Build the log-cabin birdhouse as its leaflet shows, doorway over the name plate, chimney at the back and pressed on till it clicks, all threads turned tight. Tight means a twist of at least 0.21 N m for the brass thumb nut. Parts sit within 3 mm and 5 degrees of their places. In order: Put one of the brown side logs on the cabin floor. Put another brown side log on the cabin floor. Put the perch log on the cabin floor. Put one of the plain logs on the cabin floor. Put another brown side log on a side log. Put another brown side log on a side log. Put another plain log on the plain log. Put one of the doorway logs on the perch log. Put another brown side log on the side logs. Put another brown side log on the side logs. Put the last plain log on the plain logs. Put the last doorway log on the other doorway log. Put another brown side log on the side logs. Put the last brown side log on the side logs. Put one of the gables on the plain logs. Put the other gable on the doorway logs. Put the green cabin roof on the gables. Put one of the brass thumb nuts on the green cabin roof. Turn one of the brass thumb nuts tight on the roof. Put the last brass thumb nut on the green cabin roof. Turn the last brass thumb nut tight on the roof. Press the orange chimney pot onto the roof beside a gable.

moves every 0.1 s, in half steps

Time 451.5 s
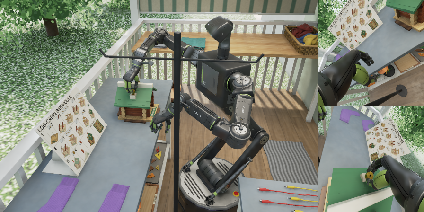C531 R455678596499600500428500430018t513530624i525561625m506564625r490543556l478542551e499623685 L496696517499600497598501482037t515479624i524427625m507427625r490460566l479461560e577666465

R504500499503590497500e477486460
R503500500502596499500
R504500502503604500500
R503500500504608499500e468456399
R503500500503610497500
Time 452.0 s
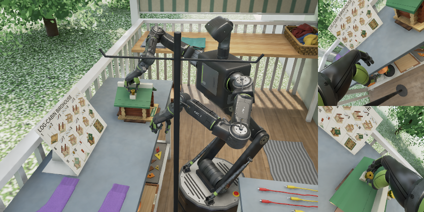C531 R455677596499600499401499515018t514530624i525562625m506564625r490543556l478542551e493615668 L496696517499600497598501482037t515479624i524427625m507427625r490460566l479461560e577665465

R504500502503612497500t505520493e477474392
R504500502504610499500e485478392
R503500500504612499500
R503500500503612497500e486508415
R503500500502612496500e489512425
